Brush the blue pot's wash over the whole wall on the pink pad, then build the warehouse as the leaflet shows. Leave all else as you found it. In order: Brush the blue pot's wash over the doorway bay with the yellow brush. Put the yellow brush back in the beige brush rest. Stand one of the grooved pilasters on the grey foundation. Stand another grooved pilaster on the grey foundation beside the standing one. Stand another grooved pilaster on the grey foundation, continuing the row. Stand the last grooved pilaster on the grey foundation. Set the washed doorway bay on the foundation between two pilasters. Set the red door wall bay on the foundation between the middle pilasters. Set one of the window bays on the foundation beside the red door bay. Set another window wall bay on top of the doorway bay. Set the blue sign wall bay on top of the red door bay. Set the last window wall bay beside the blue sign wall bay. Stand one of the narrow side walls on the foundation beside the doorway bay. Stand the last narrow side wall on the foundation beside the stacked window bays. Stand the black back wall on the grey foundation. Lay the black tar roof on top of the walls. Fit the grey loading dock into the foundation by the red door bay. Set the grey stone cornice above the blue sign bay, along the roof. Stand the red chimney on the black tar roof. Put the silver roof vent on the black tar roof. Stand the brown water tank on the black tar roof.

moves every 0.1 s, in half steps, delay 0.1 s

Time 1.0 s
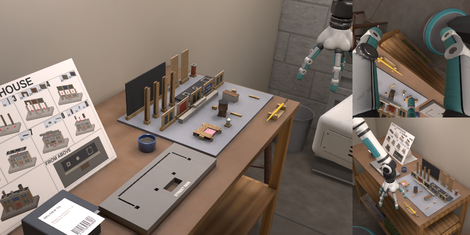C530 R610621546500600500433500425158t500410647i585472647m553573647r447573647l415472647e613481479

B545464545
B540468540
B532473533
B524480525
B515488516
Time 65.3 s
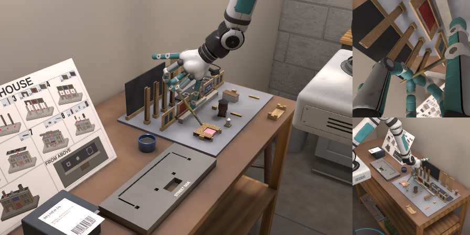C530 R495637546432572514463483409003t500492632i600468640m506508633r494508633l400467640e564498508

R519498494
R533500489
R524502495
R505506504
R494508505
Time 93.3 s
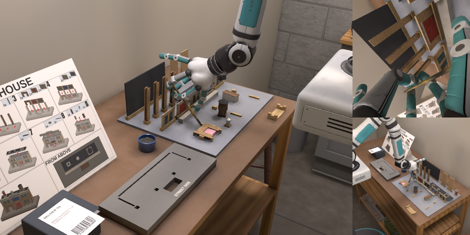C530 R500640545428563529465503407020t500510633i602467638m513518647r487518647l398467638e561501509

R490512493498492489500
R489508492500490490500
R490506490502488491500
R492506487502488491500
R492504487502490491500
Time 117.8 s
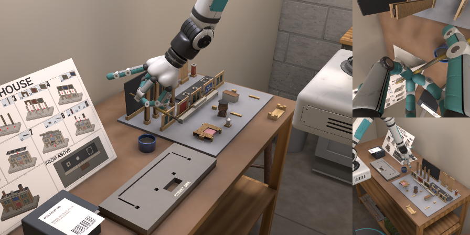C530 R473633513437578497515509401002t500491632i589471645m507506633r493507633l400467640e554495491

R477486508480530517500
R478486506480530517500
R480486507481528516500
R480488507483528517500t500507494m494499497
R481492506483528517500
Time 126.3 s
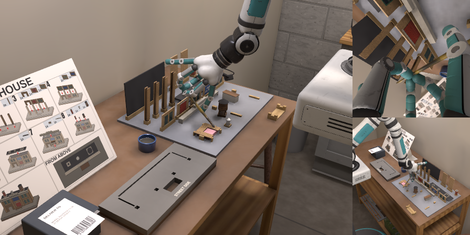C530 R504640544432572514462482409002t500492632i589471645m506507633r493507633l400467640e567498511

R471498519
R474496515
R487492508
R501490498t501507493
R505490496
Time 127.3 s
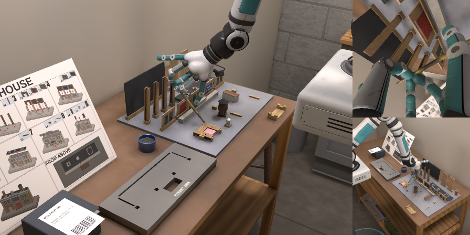C530 R501638546432572514462482409002t500492632i589471645m506507633r493507633l400467640e566498510

R550496465
R546504467
R526508482
R504508498
R492506507
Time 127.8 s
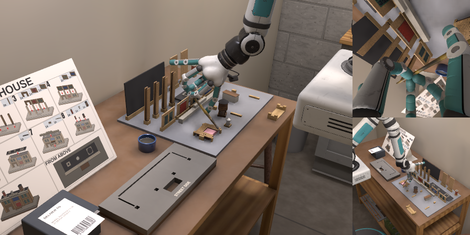C530 R509639540432572514462482409002t500492632i589471645m506507633r493507633l400467640e569496510

R491504508
R486502509
R477500515
R473498517
R471496519
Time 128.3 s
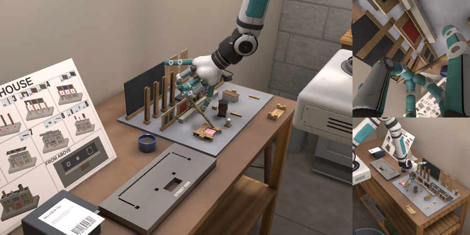C530 R503640544432572514462481409002t500492632i589471645m506507634r493507633l400467640e566498511

R473498517
R474498515
R486498509
R498498503
hold
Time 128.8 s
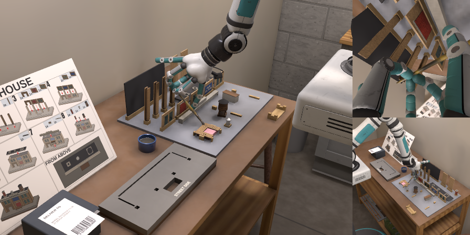C530 R498640547432572514462481409002t500492632i589471645m506507634r493507633l400467640e564500511

hold
R500498500
R500496500
R502492497
R512488491
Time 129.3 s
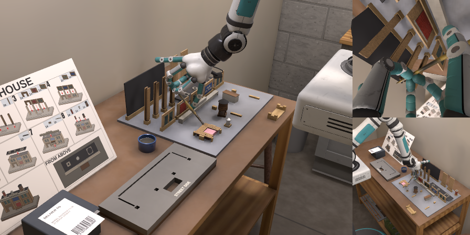C530 R498640547432572514462482409002t500492632i589471645m506507634r493507633l400467640e565499510

R529488484
R547492477
R555498473
R552504473
R529506487
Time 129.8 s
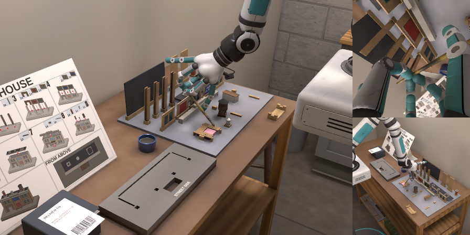C530 R509639541432572514462482409002t500492632i589471645m506507634r493507633l400467640e569496510

R507508500
R495506504
R491502506
R485500511
R477498515
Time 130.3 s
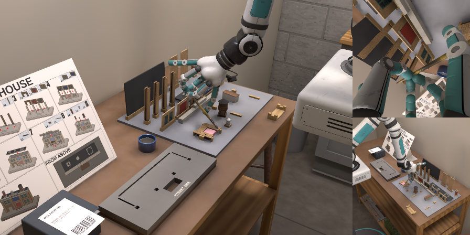C530 R507640542432572514462482409002t500492632i589471645m506507634r493507633l400467640e568497511

R471498519
R469498519
R470498518
R474496515
R487492508
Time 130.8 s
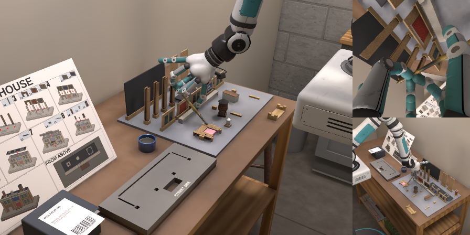C530 R499640547432572514462481409002t500492632i589471645m506507634r493507633l400467640e565500511

R505488496
R528488486
R548492478
R556498474
R552502473
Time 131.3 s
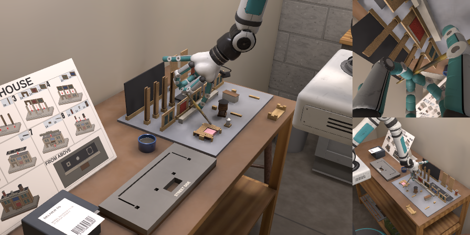C530 R507638543432572514462482409002t500492632i589471645m506507634r493507633l400467640e569496510

R529506487
R506508499
R496506505
R494502505
R485500511
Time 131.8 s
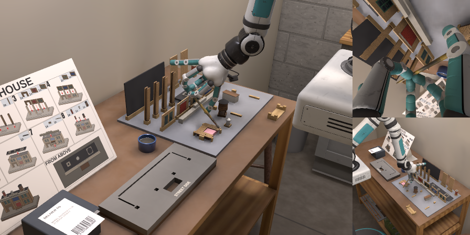C530 R509640543432572514462482409002t500492632i589471645m506507634r493507633l400467640e569497511

R474500515
R470498518
R470496518
R471498519
R475498517
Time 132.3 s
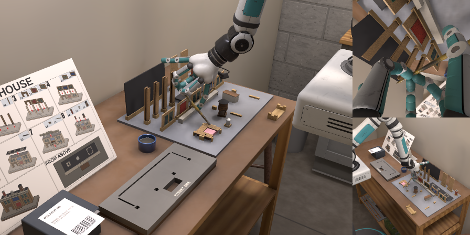C530 R501640548432572514462482409002t500492632i589471645m506507634r493507633l400467640e566499512

R487492508
R498488499
R505490496
hold
hold
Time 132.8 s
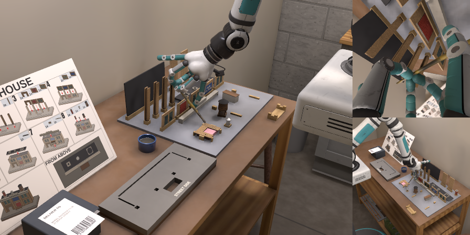C530 R500639548432572514462482409002t500492632i589471645m506507634r493507633l400467640e566499511

hold
R524496488t501507494m493500498
R548494475
R557496470
R553502472
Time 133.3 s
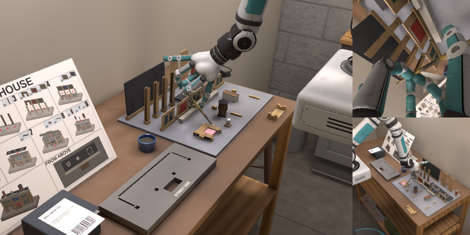C530 R507638544432572514462482409002t500492632i589471645m505508634r493507633l400467640e569496510

R528508486t501506495m496493494
R506508499t501506495
R496506505t501506495
R494502505t501507494m495494494r505495495
R485500511t501507494
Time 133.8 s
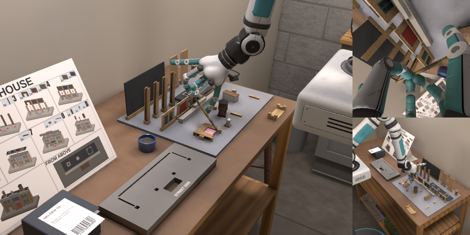C530 R510640543432572514462481409001t500492632i589471645m505508633r494506633l400467640e569497512

R474498515t501507494
R470498518t501506494
R470498518
R471498519t501506495m496494495
R474496515t501506495
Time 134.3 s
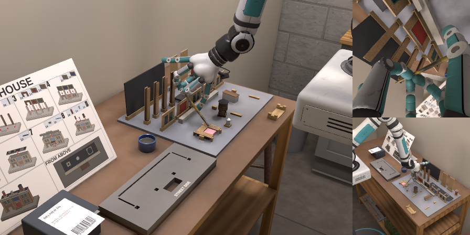C530 R502640548432572514462482409001t500492632i589471645m505507633r494506632l400467640e566499512

R487492508t501507495m495494495
R502488497t501507494
R524488478t501507494
R538492461t501507494
R546498454t501507494
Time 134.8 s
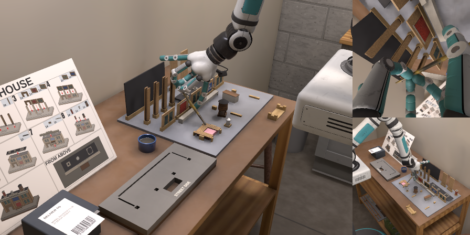C530 R504638545432572514462482409001t500492632i589471645m505507633r494506632l400467640e568497510

R542502459t501506494
R524506478t501506494
R505508496
R494506505t501506495m496494495
R492502507t501506495
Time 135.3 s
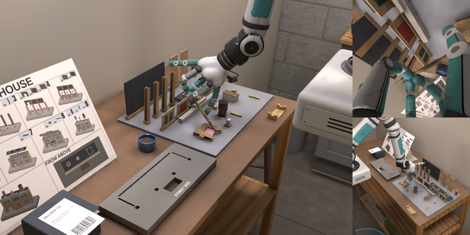C530 R508640540432572514462482409001t500491632i589471645m505507633r494506632l400467640e568497510

R486500509t501507495m495495495
R477498515t501507495
R470498518t501507495
R469498519t501506495m496494495
R470498518t501506494m495494494
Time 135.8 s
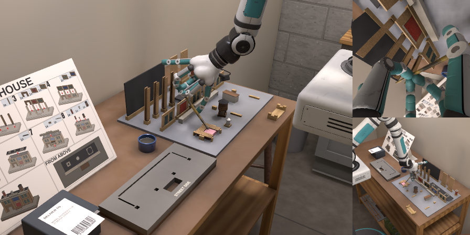C530 R501640544432572514462482409001t500492632i589471645m505507633r494506632l400467640e565499510

R474498515t501506495m495495495
R487492508t501506495
R502488497t501506495
R517490483t501506495m496494495
R523498475t501506495
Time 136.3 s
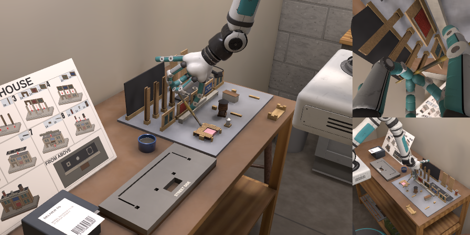C530 R499639545432572514462482409001t500492632i589471645m505507633r494506632l400467640e565498509

R513502485t501506495
R501506498t501506495m495495495
R494506505t501506495
R494502505t501506495
R488500509
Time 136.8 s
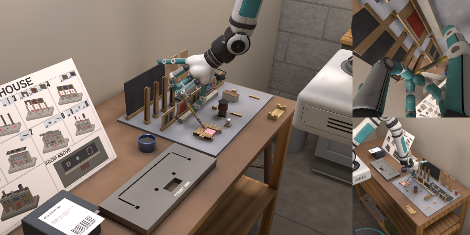C530 R499640544432572514462482409001t500492632i589471645m505507633r494506632l400467640e564499510

R483498510
R489492505
R501488498
R507490498t501506495m496494495
Rt501506495
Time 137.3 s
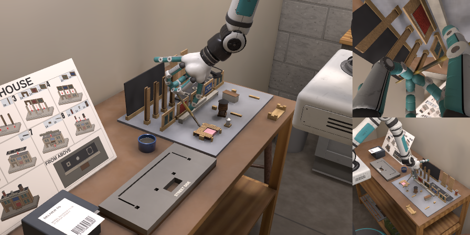C530 R497639545432572514462482409001t500492632i589471645m505507633r494506632l400467640e564498509

Rt501506495
Rt501506495m495495494
R504498498t501506495
R512498487t501506495
R522500477t501506495m496494495
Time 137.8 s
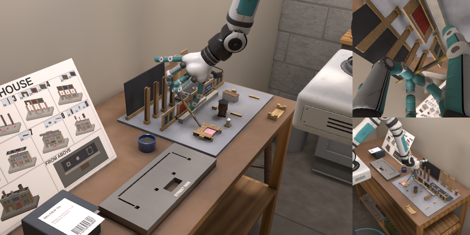C530 R498639544432572514462482409001t500492632i589471645m505507633r494506632l400467640e564498509

R515502483t501506495
R501506498t501506495
R495506506t501506495m495494494
R492502507t501506496m495495495
R488498509t501506495
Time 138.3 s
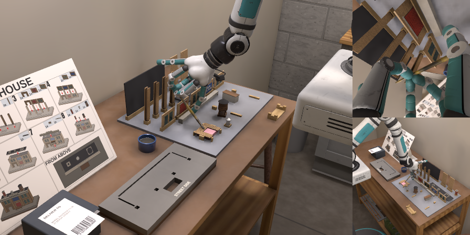C530 R499640543432572514462482409001t500492632i589471645m505507633r494506632l400467640e564499509

R483498510
R489494505
R504490495
R517490483
R523496475t501506496m496494495
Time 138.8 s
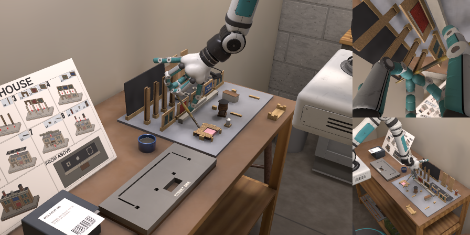C530 R498639542432572514462482409001t500492632i589471645m505507633r494506632l400467640e564498508

R513502485t501506496
R501506498t501506495
R495506506t501506495m495494494
R492502507t501506496m495495495
R488498509t501506496
